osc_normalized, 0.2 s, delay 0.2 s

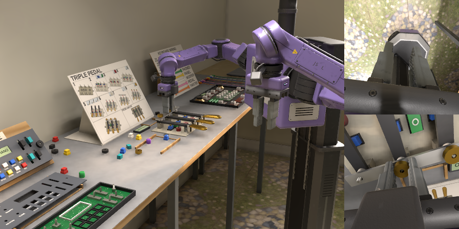R 404 -373 69, 0 0 -100, 70 71 0, 23. L 308 442 264, 0 0 -100, 61 -79 0, 27. Base. Camera 736 1379 597, -19 -94 -30, -98 20 0

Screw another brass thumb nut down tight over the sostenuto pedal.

[0.000, 0.000, 0.000, 0.000, -0.001, -0.665, 0.71, 0.000, 0.000, 0.000, 0.000, 0.000, 0.000, 0.42, 0.000, 0.000, 0.000]
